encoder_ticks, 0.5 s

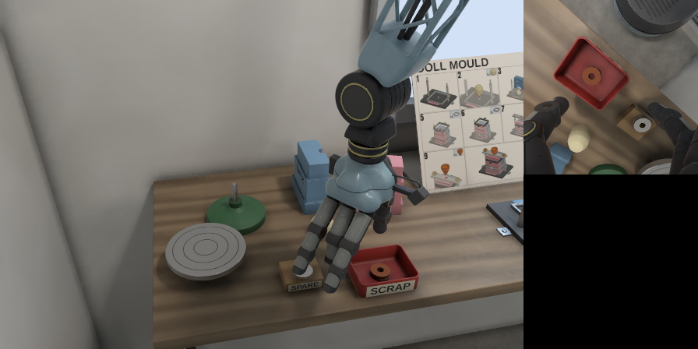R joints 0 35 20 125 -29 25 -92, 571 154 88, -1 0 -100, -71 70 0, 117, tips 0 -74 177, 30 124 157, 0 66 178, -30 125 157. Torso joints 566. Camera -65 332 639, 85 -2 -53, -4 -100 -2
2048,2445,2278,3467,1716,2327,1004,117,0,-74,177,30,124,157,0,66,178,-30,125,157,566

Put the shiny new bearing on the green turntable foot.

1981,2451,2280,3443,1725,2343,1078,82,0,-59,176,30,125,157,0,44,175,-30,125,157,567
